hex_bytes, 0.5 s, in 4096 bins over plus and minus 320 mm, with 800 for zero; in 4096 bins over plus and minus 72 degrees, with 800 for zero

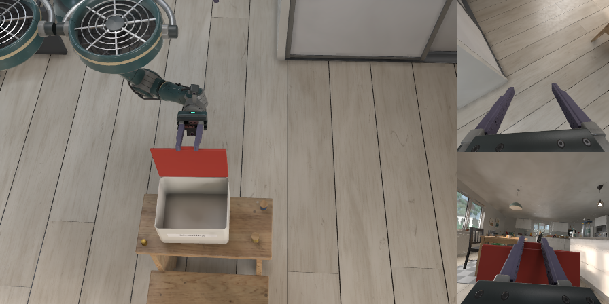R -149 1112 645, -4 -39 -92, -100 0 4, 35. L -79 1366 1470, 44 84 -31, -50 -5 -87, 80. Camera 1906, -3 87 49, 100 4 0

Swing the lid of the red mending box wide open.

8438036DB8009BD803FFF800800800800800800000
